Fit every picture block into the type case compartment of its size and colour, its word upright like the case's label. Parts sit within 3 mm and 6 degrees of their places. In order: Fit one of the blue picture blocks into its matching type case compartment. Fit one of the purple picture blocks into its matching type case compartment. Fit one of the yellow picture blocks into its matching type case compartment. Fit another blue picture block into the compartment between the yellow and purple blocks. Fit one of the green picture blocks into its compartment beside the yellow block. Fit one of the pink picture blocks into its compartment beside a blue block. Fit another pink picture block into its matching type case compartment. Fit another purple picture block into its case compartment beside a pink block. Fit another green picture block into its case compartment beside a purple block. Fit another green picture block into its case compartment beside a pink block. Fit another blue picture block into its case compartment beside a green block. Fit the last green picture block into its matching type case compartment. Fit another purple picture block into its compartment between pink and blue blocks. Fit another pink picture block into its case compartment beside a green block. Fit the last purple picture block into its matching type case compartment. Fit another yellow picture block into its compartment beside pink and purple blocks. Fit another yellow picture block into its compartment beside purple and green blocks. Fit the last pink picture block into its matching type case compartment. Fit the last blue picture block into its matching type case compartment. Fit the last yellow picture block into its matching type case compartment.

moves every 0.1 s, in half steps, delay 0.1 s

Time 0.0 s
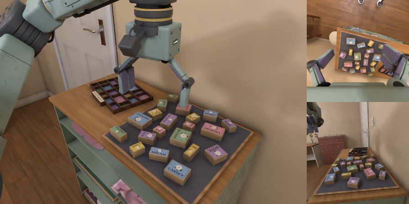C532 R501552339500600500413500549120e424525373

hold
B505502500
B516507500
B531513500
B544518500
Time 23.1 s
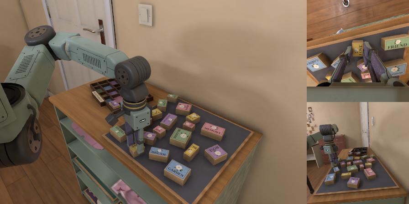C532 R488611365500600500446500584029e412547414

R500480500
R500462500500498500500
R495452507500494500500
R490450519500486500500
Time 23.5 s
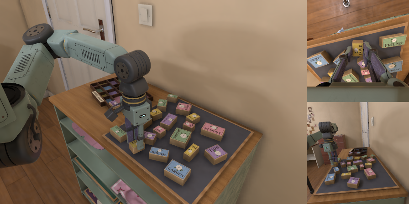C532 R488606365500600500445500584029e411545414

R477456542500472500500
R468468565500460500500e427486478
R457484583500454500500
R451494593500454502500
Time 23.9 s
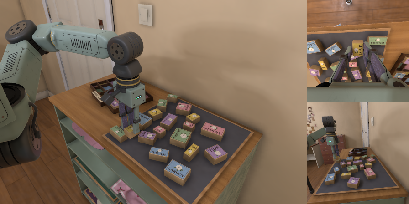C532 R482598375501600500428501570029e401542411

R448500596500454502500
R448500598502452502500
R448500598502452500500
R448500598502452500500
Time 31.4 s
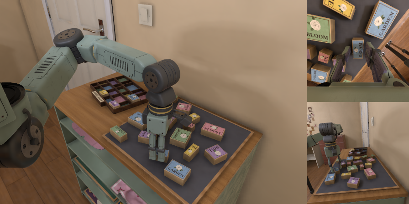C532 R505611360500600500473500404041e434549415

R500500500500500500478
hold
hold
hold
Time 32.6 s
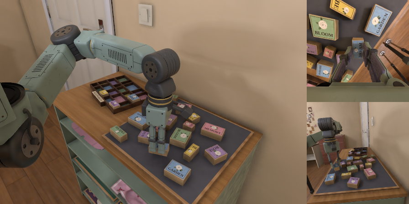C532 R504603361500600500471500404029e432546414

R460468560500516500500
R446482578500520500500
R439494586500520500500
R438500590500520502500
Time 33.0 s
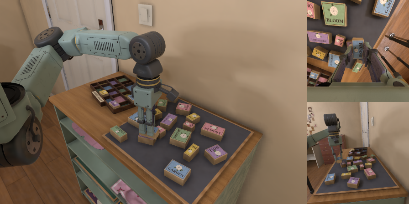C532 R496598374501600500460500408029e418548415

R440502589500520502500e404508485
R439502592502520502500e407502478
R438500590502520502500e416492472
R438500590500522500500e417492468
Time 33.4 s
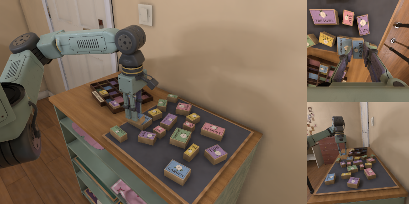C532 R483598392500600500447500415029e399552413

R438500590500520500500
R438500590502520500500e438498469
R440500589502520502500e446488469
R438500590502520502500e455496473
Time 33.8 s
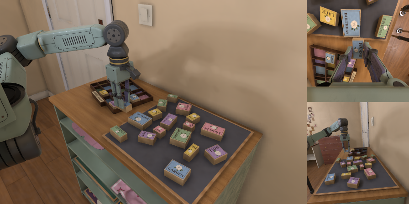C532 R470598411500600499435500424029e383553407

R440502589500520500500e463510480
R440506589500522500500e466494477
R441510585502520502500e473490480
R445516576502520502500e478504486
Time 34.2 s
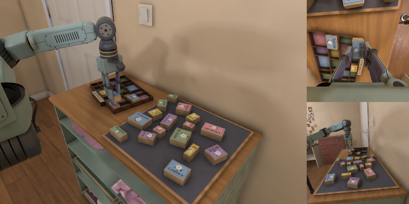C532 R458599430500600499425499434029e374552402

R458522561502518500500
R472520541502514500500
R486516522
R496512509
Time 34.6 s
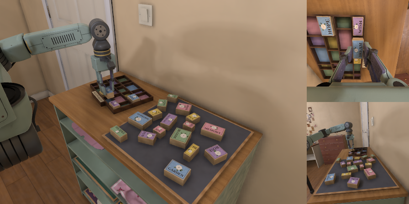C532 R450603441500600500418500443029e370555400

R500508502
R502504500
R502500500500502500500
R500500500
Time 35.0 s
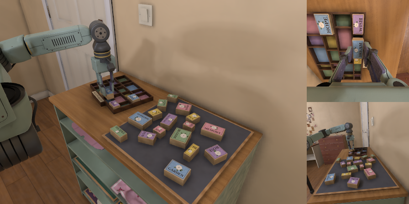C532 R450604442500600500418500443029e370555400

hold
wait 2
R500510500
R500520500
R500524500
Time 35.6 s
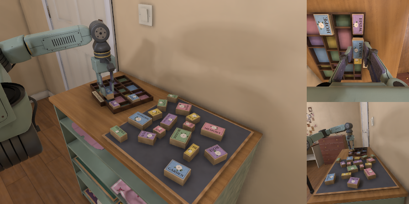C532 R450604442500600500417500444029e370556400

R500520500
R500516500
R500516500
R500516500
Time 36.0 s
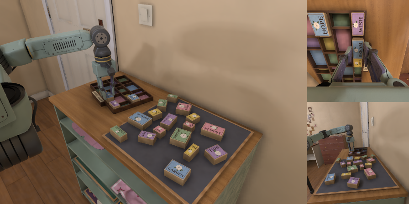C532 R450609442500600500417500444029e370558400

R500516500500500500510
R500510500500498500508
hold
R500498500500500500500
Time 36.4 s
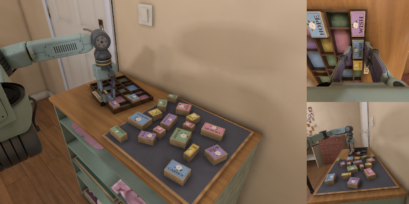C532 R450612442500600500418500443037e370559401

R500496500
R500482500
R500466498500500500504
R502458491
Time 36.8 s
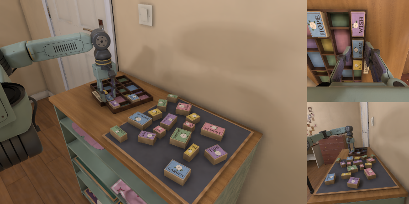C532 R450609442500600500418500443037e370557400

R506458482500498500500
R515464460500496500500
R522474435500494500500
R528486416500494500500
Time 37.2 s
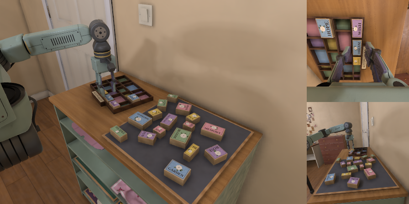C532 R451602438500600500418501442041e370554400

R533494409498494500500
R534500404498494500500
R536500404498492500500
R535500400498492500500
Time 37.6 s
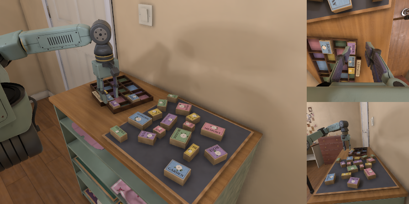C532 R457600420500600501421500439041e370550399

R534500404498494500500
R534506406498494498500
R534512406498494498500
R530516417500494498500
